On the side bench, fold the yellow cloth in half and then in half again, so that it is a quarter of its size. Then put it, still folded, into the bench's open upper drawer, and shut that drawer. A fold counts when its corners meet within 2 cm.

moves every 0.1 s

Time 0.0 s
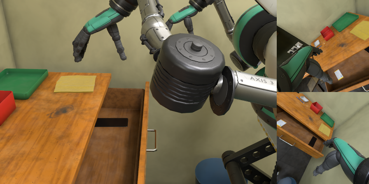C527 R535579506500600500400500506096t515488623i521606624m504606625r487607622l472604602e607599517 L472566428501600500600499494096t515512623i521394624m504394625r487393622l472396602e516543347

hold
R500502500 L500502500e498508502
R499508500e494511499 L499509500e495521504
R499516500500500499500e490520498 L498518500500500499500e491534505
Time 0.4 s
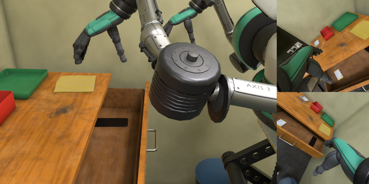C527 R535582506500600500400500506096t515488623i521606624m504606625r487607622l472604602e606601517 L472569428501600500600499494096t515512623i521394624m504394625r487393622l472396602e515547348

R498522500e489527498 L498524500e489541506
R498527500e490531497 L498528500e489546507
R499527500e491532497 L499528500e489545507
R500525500e494528499 L500525500500500500500e490541507
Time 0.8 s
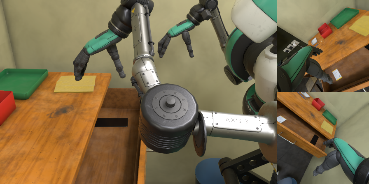C527 R534593506501600500400501506096t515488623i521606624m504606625r487607622l472604602e602614515 L471581428502600500600499494096t515512623i521394624m504394625r487393622l472396602e510566350

R500522500500500499500e496523502 L500522500e490537507
R501521500e497521503 L500521500500500499500e490535507
R500520500e498521503 L500520500e490533507
R500522500e499522502 L501521499e490534506
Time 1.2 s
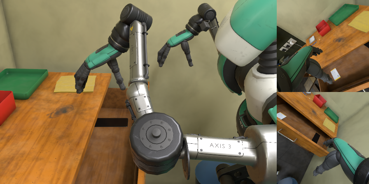C527 R534602506501600500400501506096t515488623i521606624m504606625r487607622l472604602e601623516 L471591428502600501600498494096t515512623i521394624m504394625r487393622l472396602e506582353

R500522500e499522502 L501521499e490529503
R501520500e499521502 L501520500e489521500
R501519500e498520503 L501518500e489514497
R501518500e498521503 L501517500500500501500e489512497
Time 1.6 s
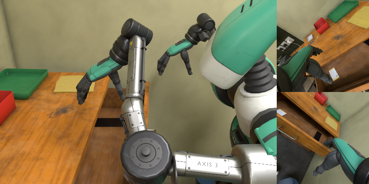C527 R534611506501600500400501505096t515488623i521606624m504606625r487607622l472604602e601633517 L472599428502600500600498494096t515512623i521394624m504394625r487393622l472396602e501591353

R501515500500500501500e496519504 L502513500e490511498
R502508500e494513506 L502506499500500501500e492507500
R502502499e496505504 L502499499e496501500
L502496500
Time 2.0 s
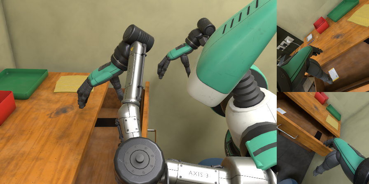C527 R534614506500600500400500505096t515488623i521606624m504606625r487607622l472604602e599638519 L472601428501600500600499495096t515512623i521394624m504394625r487393622l472396602e498595352

R502499500500500500500
hold
R499501500
hold
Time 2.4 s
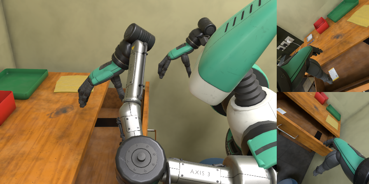C527 R535614506500600500400500506096t515488623i521606624m504606625r487607622l472604602e599638519 L473601428501600500600499494096t515512623i521394624m504394625r487393622l472396602e498594352

R500500500r500498500
Ri501500500m501500500r500475500l501490505
Ri502500500m502500500r501445484l504460505
Ri502500500r502442458l507438483
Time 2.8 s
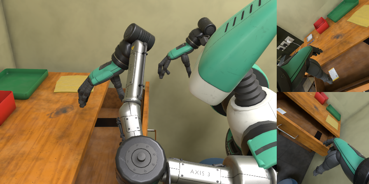C527 R535614506500600500400500506096t515488623i523605624m505606625r488561613l475574609e599638519 L472601428501600500600499494096t515512623i521394624m504394625r487393622l472396602e498594352

Rr502465448l506450456
Rr501489468l503479457
Rl500499478
Rr501500498l500501495
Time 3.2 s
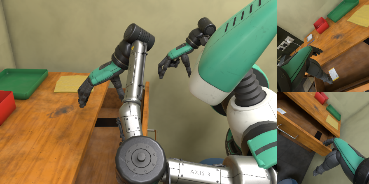C527 R535614506500600500400500506096t515488623i523606624m506606625r490540571l479539564e599638519 L472601428501600500600499494096t515512623i521394624m504394625r487393622l472396602e498594352

R496500500t500503501i500494501m500497500r500501495l500500496 L500500497
R482499502t500509501i500488501m500491500e506485506 L500500488e500496486
R469497505500499500500t500512501i500486501m500488500e509472511 L499500478e500492474
R462497506t500512500i501488500m500488500e503468514 L498500473e502491468
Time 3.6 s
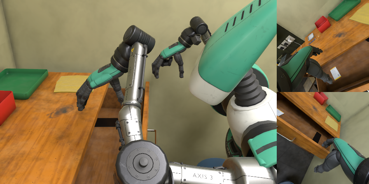C527 R526613507501600500400501505080t515499624i523591626m506596625r490540566l478539560e601632521 L472601422501600500600499495096t515512623i521394624m504394625r487393622l472396602e498593347

R460497506500498501500t500511500i501489500m500488500e492473514 L498500472500500500500e503492468
R460497506t500513500i500489500m500488500e486476513 L498500473e505491469
R460497506500499501500t500514500i500489500m501488500 L498500473e507491470
R461497505500499501500t500512500i500488500m501488500 L499499473e509489470
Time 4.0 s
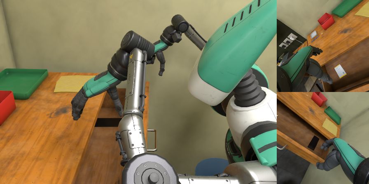C527 R508612510501600500400501503049t515514624i524577626m506580625r490540566l478539560e595620527 L471601410501600501600500495096t515512623i521394624m504394625r487393622l472396602e500589333

R461497505t500510500i500495500m500488500 L499499473e510490470
R460497505500499501500t500508500i500494500m500495500 L498500473e511492471
R459497506500498501500t500502500m500495500 L498499473e513491471
R460496506t500503500 L499499473e514492472
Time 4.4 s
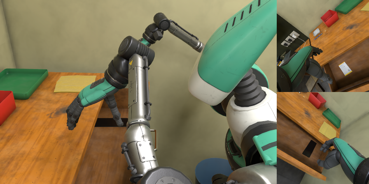C527 R492611512501600500400501501033t515522624i524570626m507571625r490540566l478539560e586610531 L471601399501600501600499495096t515512623i521394624m504394625r487393622l472396602e505585320

R461497506500499501500t500505499i499496499m500496499 L499500473499500500500e514494474
R460497506500499501500t500502500i500500499m500499500 L498500474e513498477
R460497506500499501500i500501500 L498499477e511502480
R460497505500499501500 L499500485e506504488
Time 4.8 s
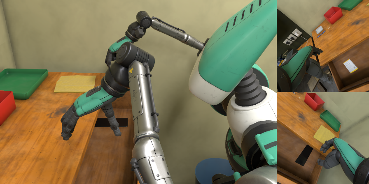C527 R475610515501600500400501499029t515525624i524569625m507569625r490540566l478539560e576599531 L470601388501600500600499494096t515512623i521394624m504394625r487393622l472396602e511584310

R460498505500499501500 Le502501496
R460498506500499501500
R460497506500498501500 L500499500
R460496506
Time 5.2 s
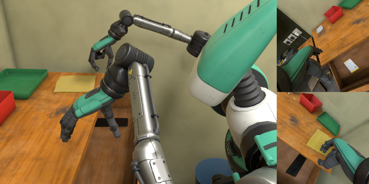C527 R458609517501600500400501497030t515524624i524569625m507569625r490540566l478539560e563590529 L470601388501600500600499494096t515512623i521394624m504394625r487393622l472396602e511584309

R461497505500499501500
R461497505
R465498505500499501500
R478499503
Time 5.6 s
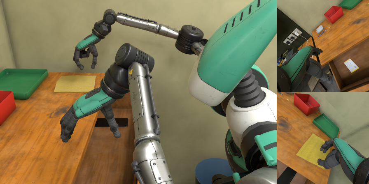C527 R443609519501600500400501495030t515524624i524569625m507569625r490540566l478539560e549583523 L470601388501600500600499494096t515512623i521394624m504394625r487393622l472396602e511584309

R491499502
hold
hold
hold
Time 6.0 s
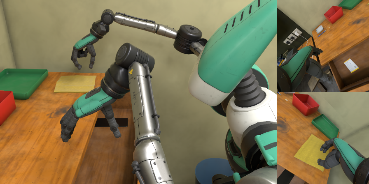C527 R442608520500600500400500496030t515524624i524569625m507569625r490540566l478539560e548582522 L470601388501600500600499494096t515512623i521394624m504394625r487393622l472396602e511584309

R501501500
R507511500500500499500
R512523500500501497500
R514528500500501497500
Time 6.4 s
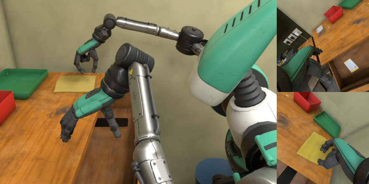C527 R445615520503600500400503496030t515524624i524569625m507569625r490540566l478539560e550584523 L470601388501600500600499494096t515512623i521394624m504394625r487393622l472396602e511584309

R512525500500500497500
R509520500
R505516499500500499500
R502514500
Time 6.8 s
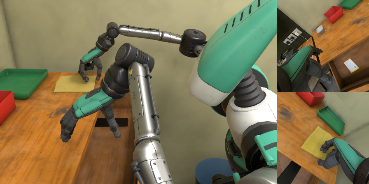C527 R448623520505600500400505496030t515524624i524569625m507569625r490540566l478539560e554587526 L470601388501600500600499494096t515512623i521394624m504394625r487393622l472396602e511584309

R501511500
R500506500
hold
hold
Rm500501500
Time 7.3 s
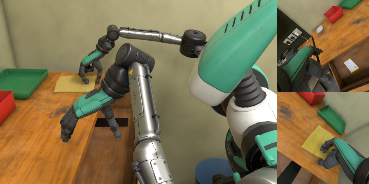C527 R448625520505600500400505496029t515524624i524569625m506569625r490540566l478539560e554588526 L470601388501600500600499494096t515512623i521394624m504394625r487393622l472396602e511584309

R502502500
R510502500
R518502501500500500500
R523501502
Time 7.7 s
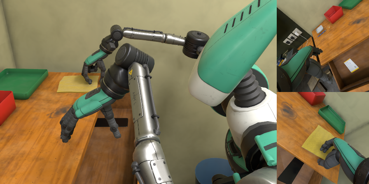C527 R453625520504600500400504496030t515524624i524570625m506570625r490540566l478539560e557589527 L470601388501600500600499494096t515512623i521394624m504394625r487393622l472396602e511584309

R524501502500500500500
R522501501500500502500
R519502501500500505500m499500501
R513503501500500509500
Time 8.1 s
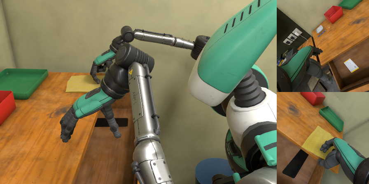C527 R461626520498600500400498496031t515524624i524570625m506570625r490540566l478539560e567595530 L470601388501600500600499494096t515512623i521394624m504394625r487393622l472396602e511584309

R508504501499500514500i500499500
R506504501499500517500
R505505501499500518500m500499500
R505505501499500518500
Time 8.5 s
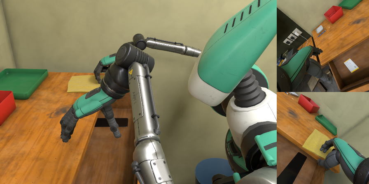C527 R462627520473596499404473496030t515524624i524569625m506570626r490540566l478539560e579605531 L470601388501600500600499494096t515512623i521394624m504394625r487393622l472396602e511584309

R505504500499500517500m501499500e528520497
R505504500499501518500
R505505501499501518500
R504505501499500518500
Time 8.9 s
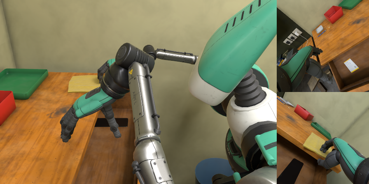C527 R463629520450586499414450497030t515524624i524569625m507570626r490540566l478539560e590614530 L470601388501600500600499494096t515512623i521394624m504394625r487393622l472396602e511584309

R504504501499500518500m500499499
R504504501499500518500
R504504500499500517500
R503502500500500511500
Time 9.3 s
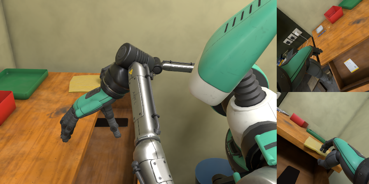C527 R464630520430572498428430497030t515524624i524569625m507569625r490540566l478539560e598621526 L470601388501600500600499494096t515512623i521394624m504394625r487393622l472396602e511584309

hold
R500500500
hold
hold
R500499500
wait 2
R500499500
hold
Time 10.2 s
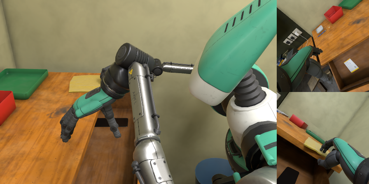C527 R464630520429571498429429497030t515524624i524569625m507569625r490540566l478539560e599622525 L470601388501600500600499494096t515512623i521394624m504394625r487393622l472396602e511584309

hold
R501499500t500503500i500497500m500498500
R502498500t500505500i500495500m500496500
R502498500t500505500i500495500m500496500
R502498500t500505500i500495500m500496500
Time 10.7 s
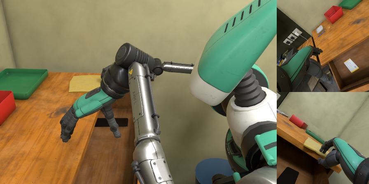C527 R464629520429571498429429497021t515529624i524565626m507565625r490540566l478539560e600622525 L470601388501600500600499494096t515512623i521394624m504394625r487393622l472396602e511584309

R502497500t500504500i500494500m500496500
R503497500t500505500i500494500m500496500
R503497500t500505500i500494500m500496500
R502497500t500505500i500494500m500495501
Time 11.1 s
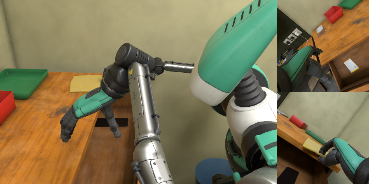C527 R465629520429571498429429497010t515534625i524558626m507560625r490540566l478539560e600622525 L470601388501600500600499494096t515512623i521394624m504394625r487393622l472396602e511584309

R502497499t500505500i500493500
Rt500505500i500493499m500495500
R502498500t500505500i500492498m500493499
Rt500506499
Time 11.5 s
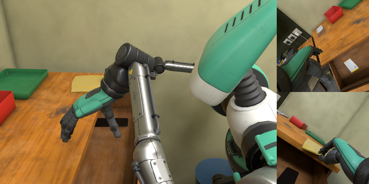C527 R466628520429571498429429497000t515538625i525552626m507555626r490540566l478539560e601622525 L470601388501600500600499494096t515512623i521394624m504394625r487393622l472396602e511584309

Rt500508499m500494499
R500499500500500499500t500503499m499493499
R498497500500500492500t500506498i498497499m499497498e494487506
R497494500500500485500t501512496i497495498m499495497r500500499l501501499
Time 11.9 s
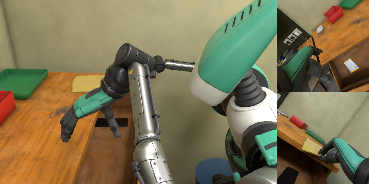C527 R466627521432574498426432497000t515537626i525550626m507552626r490540566l478539560e600620526 L470601388501600500600499494096t515512623i521394624m504394625r487393622l472396602e511584309

R496493499501500482500t501517495i497493498m499494496r500500497l501500497
R495491499501500482500m499493496l501500497
R495492500501500481500r500500497l501500497
R495493500501500481500t502516494r500500497l501501497
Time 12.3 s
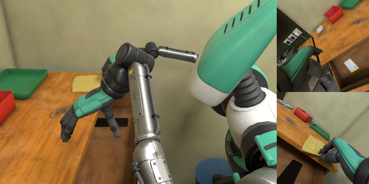C527 R465625520454589499411454497000t514539626i525550626m506552626r490540563l479539556e591612530 L470601388501600500600499494096t515512623i521394624m504394625r487393622l472396602e511584309

R494493500501500481500
R494494499501499481500r500501497l500500498
R493494499501499482500l500500498
R492496500501500482500m500493497r500501497l500500498
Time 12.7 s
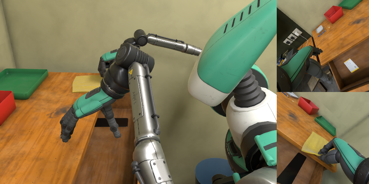C527 R463622520480598499402480496000t514539625i524549625m506552625r490541559l479540554e578603532 L470601388501600500600499494096t515512623i521394624m504394625r487393622l472396602e511585309

R491496500501500481500l500501498
R491497499501500481500r500501498
R492497499501500482500l500501499
R493498499501500484500r500501499l500501499
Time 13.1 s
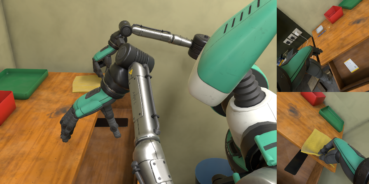C527 R460621520507600500400507496000t514539625i524549625m506552626r490542557l478541552e563592529 L470601388501600500600499494096t515512623i521394624m504394625r487393622l472396602e511585309

R495498500501500489500r500501499
R498499500
R500499500500500499500
hold
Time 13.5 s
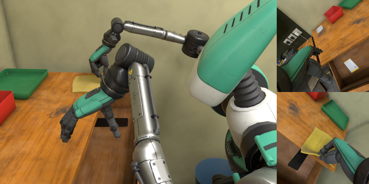C527 R459621520518598501402518496000t514539625i524549625m507552626r490543556l478542551e557588527 L470601388501600500600499494096t515512623i521394624m504394625r487393622l472396602e511585309

hold
R500500500
hold
R499500500
R491499499500499496500
R481499498501497491500
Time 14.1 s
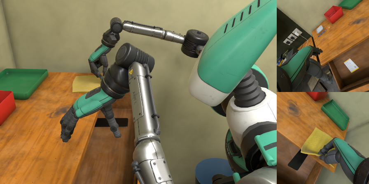C527 R458621520519598501402519496000t514539625i524549625m507552626r490543556l478542551e555587526 L470601388501600500600499494096t515512623i521394624m504394625r487393622l472396602e511585309

R476499497501496489500
R476500496501497489500
R478499497500497494500
R479499497500497499500
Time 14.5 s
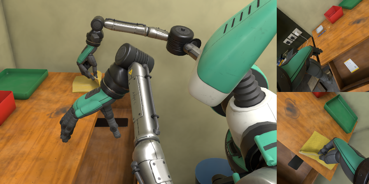C527 R449620519533594503406533491000t514539625i524549625m507552626r490543556l478542551e538582516 L470601388501600500600499494096t515512623i521394624m504394625r487393622l472396602e511585309

R479500498500498502500
R479500498500498503500
R479501498500498503500
R480501498500498504500
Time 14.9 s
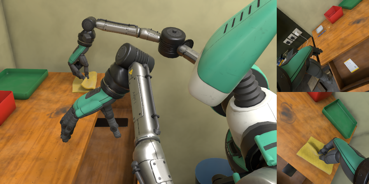C527 R441620518531595504406531488000t514539625i524549625m506552626r490543556l478542551e529582509 L470601388501600500600499494096t515512623i521394624m504394625r487393622l472396602e511584309

R482501498500499505500
R486501499499499506500
R492505500499499508500
R499508501499500508500
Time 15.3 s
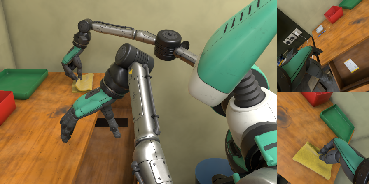C527 R433622517522597503404522486000t514539625i524549625m507552626r490543556l478542551e527583508 L470601388501600500600499494096t515512623i521394624m504394625r487393622l472396602e511585309

R502506501499500506500
hold
hold
hold
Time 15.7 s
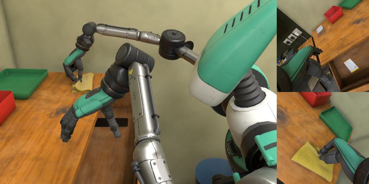C527 R433623517517599503403517486000t514539625i524549625m507552626r490543556l478542551e531584511 L470601388501600500600499494096t515512623i521394624m504394625r487393622l472396602e511585309

hold
R499499500t502513495i498496498m499495497l500500501
R498499499t501502498i499505501m500504499r500499502l501499503
R497498499t501489500i501515501m500514500r500498505l501498507
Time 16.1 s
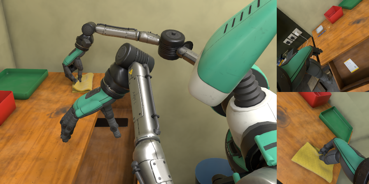C527 R433623517517598503403517486000t515539624i524553626m506554625r490542557l478541553e530584511 L470601388501600500600499494096t515512623i521394624m504394625r487393622l472396602e511585309

R497498500t501485500i501518500m500517500r500498509l500499505
R497498500t500486500i499515499m500513500l500499502
R497498500i499507499l500500502
R497498500t500498500m500501500r500500502
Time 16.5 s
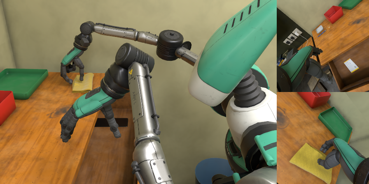C527 R431622517517599503403517486030t515524624i524569625m506570625r490540565l478539558e528584509 L470601388501600500600499494096t515512623i521394624m504394625r487393622l472396602e511585309

R497497500500501501500
R497489499500506505500l500500501
R499482499500512508500
R502481499500516508500
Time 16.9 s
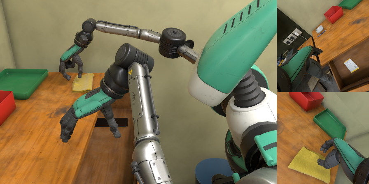C527 R430618517510600501401510497030t515524625i524569625m506569625r490540566l478540559e531582511 L470601388501600500600499494096t515512623i521394624m504394625r487393622l472396602e511585309

R503486497500517505500
R504491495500518502500
R505494495501519501500e507495504
R506495494501519500500
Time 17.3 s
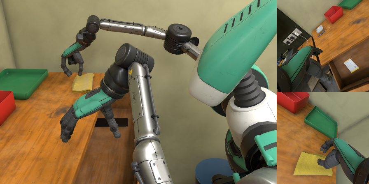C527 R431614515506600500403505524030t515524625i524569625m506569625r490540566l478540559e536579514 L470601388501600500600499494096t515512623i521394624m504394625r487393622l472396602e511584309

R507496494501519500500
R507496493501519500500
R506497494501518500500
R506497494501518500500
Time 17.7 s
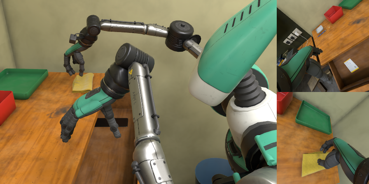C527 R434613513505600499413504549030t515524625i524569625m506569625r490540566l478540559e538576514 L470601388501600500600499494096t515512623i521394624m504394625r487393622l472396602e511584309

R506498494501519500500
R506497494501519501500
R506497494501519501500
R506497495501519500500
